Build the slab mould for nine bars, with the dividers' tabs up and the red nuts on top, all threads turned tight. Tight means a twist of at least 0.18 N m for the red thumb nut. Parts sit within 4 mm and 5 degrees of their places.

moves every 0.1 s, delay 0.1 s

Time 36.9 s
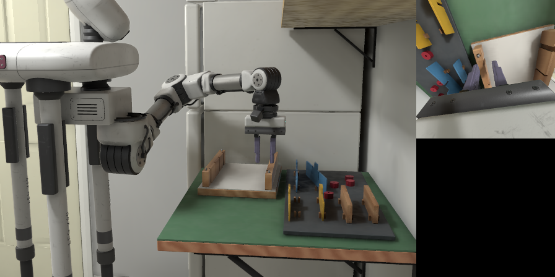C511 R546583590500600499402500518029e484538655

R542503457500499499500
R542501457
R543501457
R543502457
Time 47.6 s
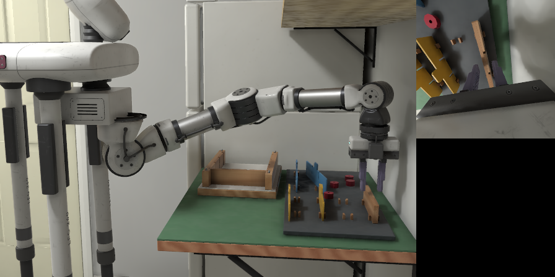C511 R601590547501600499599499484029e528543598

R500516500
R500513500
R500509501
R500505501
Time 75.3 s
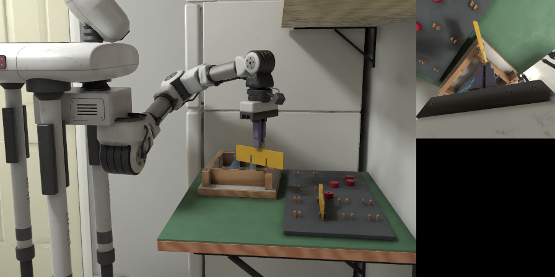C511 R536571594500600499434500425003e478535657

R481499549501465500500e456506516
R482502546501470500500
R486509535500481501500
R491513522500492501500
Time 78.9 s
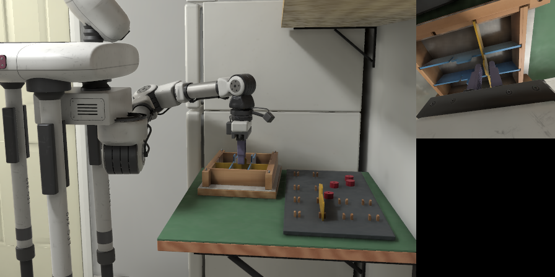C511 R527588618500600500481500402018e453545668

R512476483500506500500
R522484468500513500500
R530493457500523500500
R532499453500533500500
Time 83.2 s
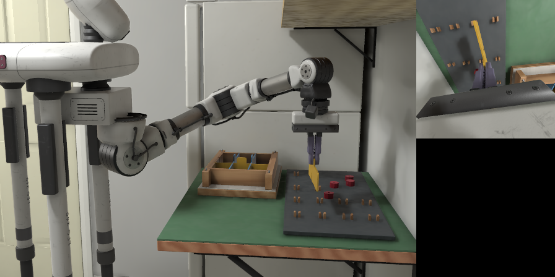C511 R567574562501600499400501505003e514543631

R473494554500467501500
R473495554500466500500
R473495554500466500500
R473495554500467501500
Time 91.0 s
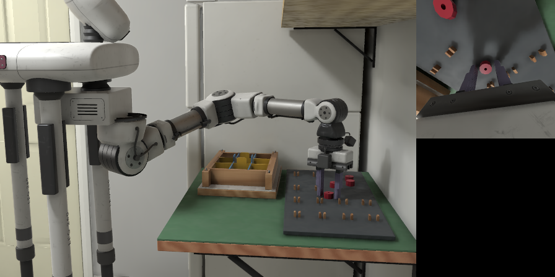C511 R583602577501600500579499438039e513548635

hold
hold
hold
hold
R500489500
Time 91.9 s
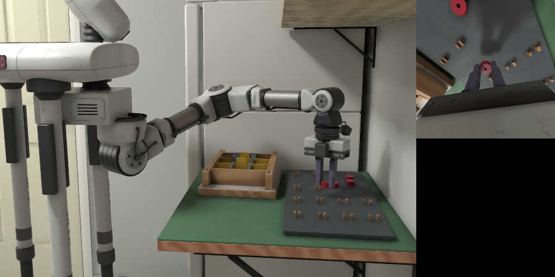C511 R578592579501600500584499446024e508542637

R458482513499468501500e471492526
R456484514500463501500e470496526
R455485514500463501500e470500525
R455487514500463501500e468497523
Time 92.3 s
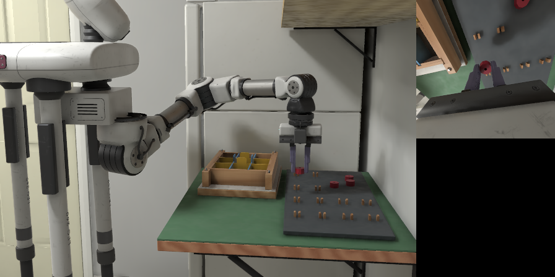C511 R562586584501600500599499488024e498539646

R458491514500466501500e465491519
R467499510500477501500e471492514
R477507506500489501500
R489507503
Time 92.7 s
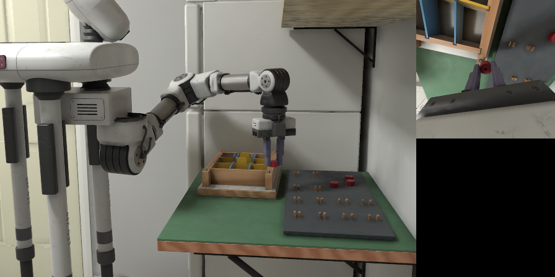C511 R545584589500600500596500529024e483536655

R497503502500499500500
hold
R500500500
R500500500500500500504
R500501500
R500502500
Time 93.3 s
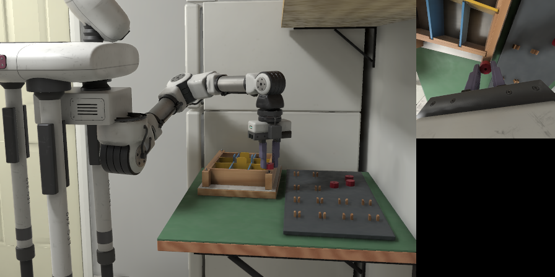C511 R544585590500600500595500530024e482536656

R500503499
R501504500
R501504500
R500504500
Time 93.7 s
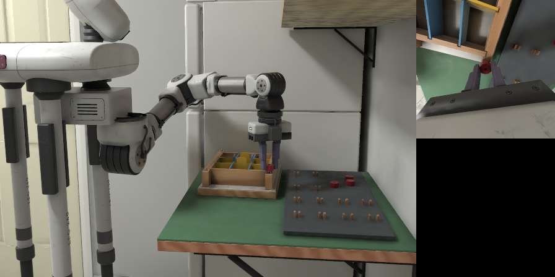C511 R544586590500600500595500530024e482537656

hold
hold
R500501500500524500500
R500501500500548500500
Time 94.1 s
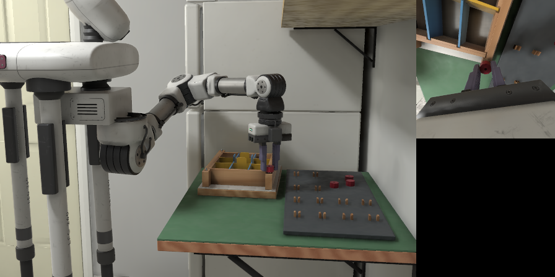C511 R544587590500600500599500517024e483538656

R500500499500558500500e511527506
R500500499500559500500
R500500499500558500500e506514502
R500500500500558500500e502506501
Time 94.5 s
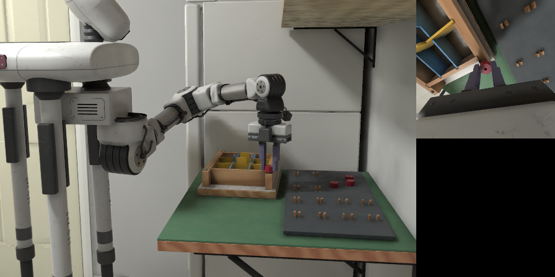C511 R544587590500600500577500436024e487547658

R500500500500559500500e499499500
R500500500500559500500e501502500
R500500499500558500500e500499499
R500500499500558500500e500498499
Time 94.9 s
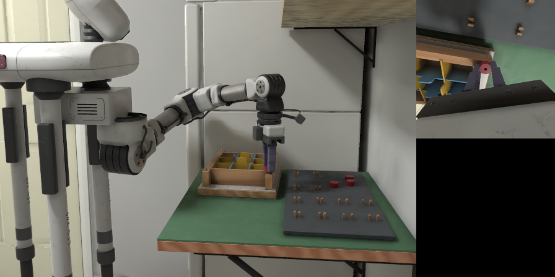C511 R544587590501600499500499400024e487548658

R500500500500558500500e500498499
R500500500500558500500e501501500
R500500500500558500500e501500499
R500500499501558500500e502501499
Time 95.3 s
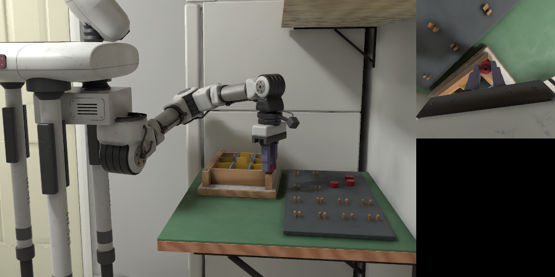C511 R544587590500600499431500427024e486548658

R500500499501558500500e501499499
R500500500501558500500e499496499
R500500500501558500500e501499499
R500500500501558500500e501499499
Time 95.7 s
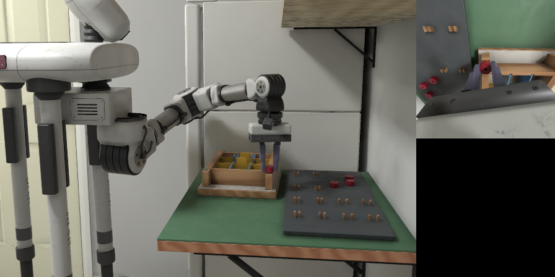C511 R544587590500600499401500516024e487548658

R500500499501558500500e502500499
R500500500501558500500e499496499
R500500500500558500500e501501500
R500500500500558500500e499498500
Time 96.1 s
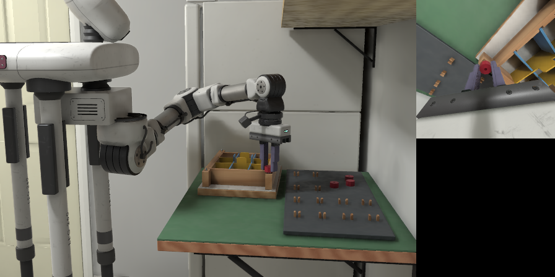C511 R544587590500600499449501586024e487548658

R500500499500558500500e502503500
R500500499500558500500e500499500
R500500499500559500500e502503500
R500500499500554499510
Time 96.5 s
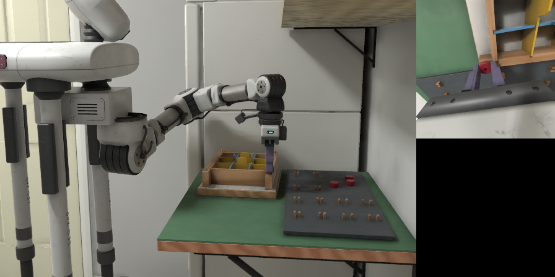C511 R544587590500600499533501594024e487548658

R500500500500534500508
hold
R500500499500502499500
R501500499500496499500
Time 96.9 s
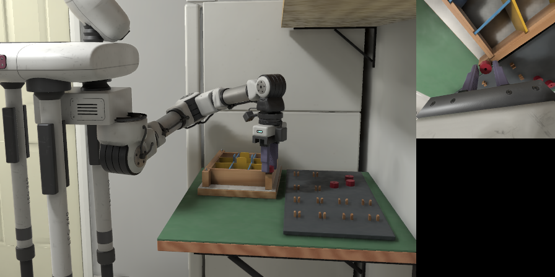C511 R544587590500600500560501580032e489552658

R501500500500476500500
R500500501500454500500e491481499
R499500501500444500500
R499500500500442500500e488474497
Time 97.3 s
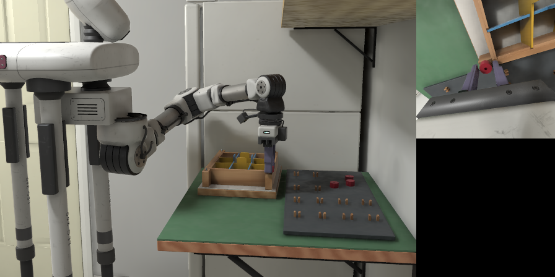C511 R544587590500600500518500598032e487548658

R500500500500442500500
R500500500500442500500e495491499
R500500500499442500500e499501501
R501500500499442500500e499500500
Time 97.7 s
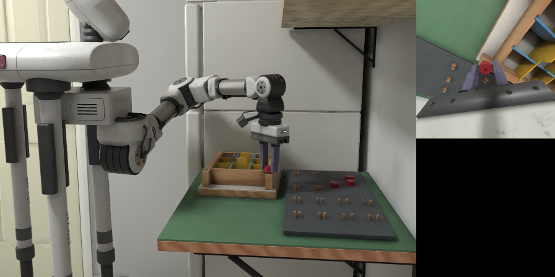C511 R544587589500600500436500577032e483539656

R500500500500442500500e500501500
R500500500500442500500e499499500
R500500500500442500500e500501501
R500500500500442500500e500500500
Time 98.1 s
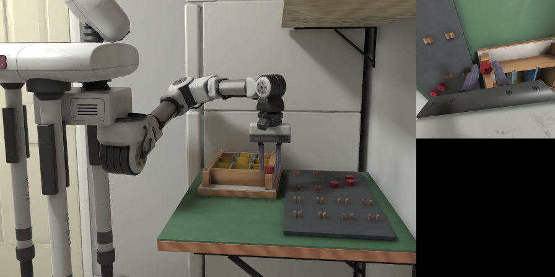C511 R544587590500600499400500501032e483539656

R500500500500442500500e500501500
R500500500500442500500e501502500
R500500500500442500500e499498500
R500500500500442500500e501501500
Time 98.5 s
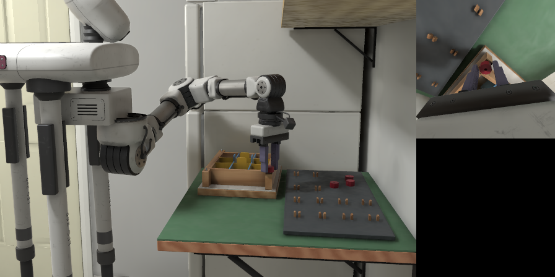C511 R544587590500600499443499418032e483539656

R500500500500442500500e500499500
R500500500500442500500e501501500
R500500500501442500500e500500500
R500500500500442500500e500499499
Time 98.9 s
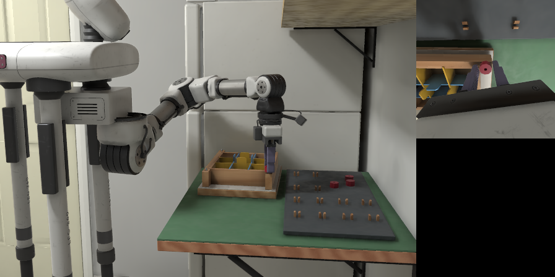C511 R544587590500600499516499401032e483539657

R500500500500442500500e500501500
R500500500500442500500e499498500
R500500500500442500500e501501500
R500500500500442500500e498495499
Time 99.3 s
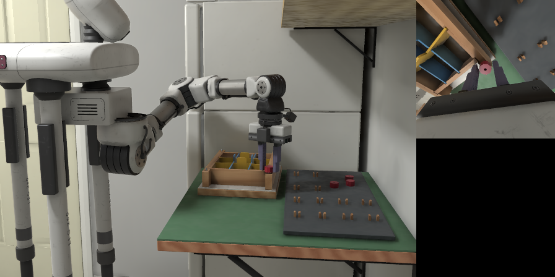C511 R544587590500600499586500448032e483539656

R500500500500442500500e499498499
R500500500500446500494e498495498
R500500500500466500500
hold
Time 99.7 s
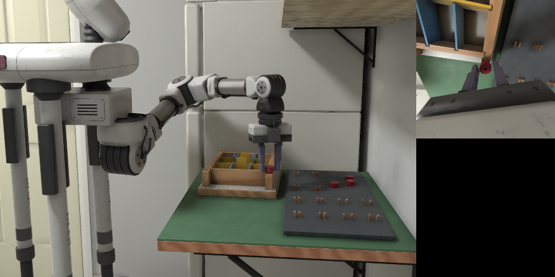C511 R544587590500600499596500528032e482537656

R500500500500498500500
R500500500500500500494
R500500500
hold
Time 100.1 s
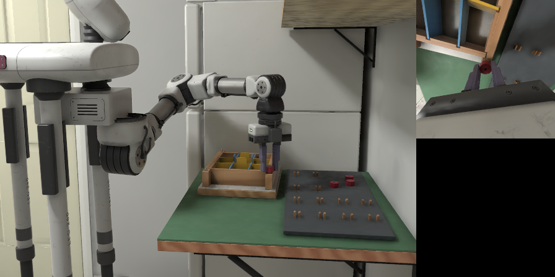C511 R544587590500600499595500530024e482537656

hold
R500500500500524500494
R500500500500548500500e511523505
R500500500500557500500
R500500500500558500500
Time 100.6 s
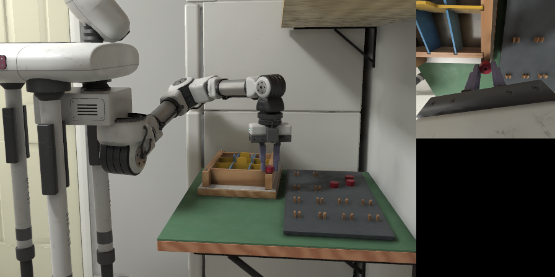C511 R544587590500600499599500485024e485544657

R500500500500558500500e505511501
R501500500500558500500e504507500
R501500500500558500500e501501500
R501500500500558500500e501501500
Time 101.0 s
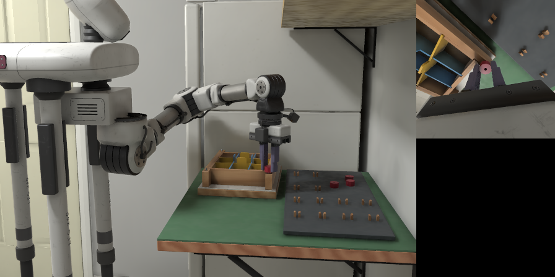C511 R544587590500600499552499415024e487548658

R501500500500558500500e499497499
R501500500500558500500e501502500
R501500500500558500500e500499500
R501500499500558500500e501501500
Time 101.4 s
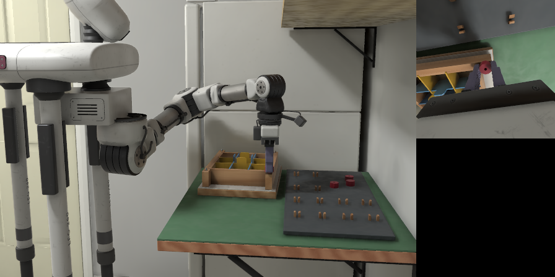C511 R544587590500600499479499402024e487548658

R501500499500558500500e500499500
R501500499500558500500e500499500
R501500499500558500500e499498500
R501500499500558500500e501501500
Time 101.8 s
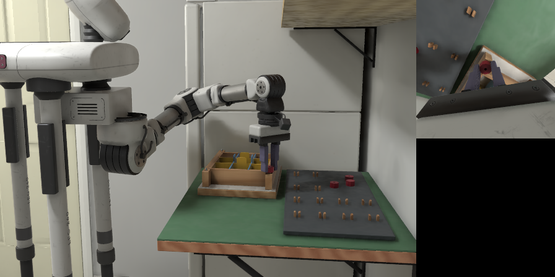C511 R544587590500600499412500453024e487548658

R500500499500558500500e500500500
R500500499500558500500e499496499
R500500499500558500500e500500500
R500500499500558500500e500499500
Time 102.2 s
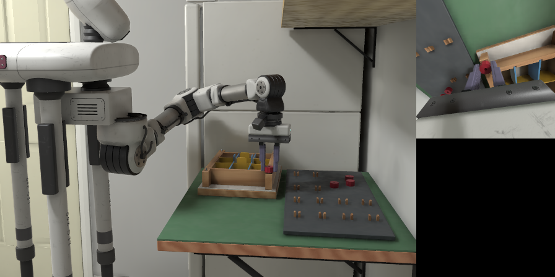C511 R544587590500600499412500547024e487548658

R500500499500558500500e501501500
R500500499500558500500e500500500
R500500499500559500500e501502500
R500500499500559500500e499496499
